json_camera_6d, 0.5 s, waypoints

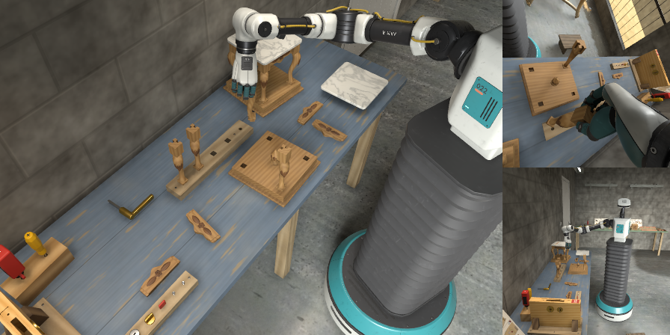R -9 -253 1428, -8 38 92, 3 92 -38, 26, tips 16 25 124, 22 66 126, 5 67 126, -12 59 122, -27 61 109. Base. Camera 1268, 0 -62 -79
{"arm": {"position": [-0.009, -0.253, 1.428], "rotation": [0.996, 0.007, 0.084, 0.026, 0.924, -0.381], "gripper": 0.026, "thumb": [0.016, 0.025, 0.124], "index": [0.022, 0.066, 0.126], "middle": [0.005, 0.067, 0.126], "ring": [-0.012, 0.059, 0.122], "little": [-0.027, 0.061, 0.109]}, "base": [0.000, 0.000, 0.000]}

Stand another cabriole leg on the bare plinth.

{"arm": {"position": [0.040, -0.244, 1.460], "rotation": [0.805, -0.427, 0.412, 0.580, 0.713, -0.395], "gripper": 0.011, "thumb": [0.020, 0.058, 0.113], "index": [0.020, 0.045, 0.119], "middle": [0.005, 0.056, 0.122], "ring": [-0.012, 0.060, 0.122], "little": [-0.027, 0.062, 0.109]}, "base": [0.000, 0.000, 0.000]}
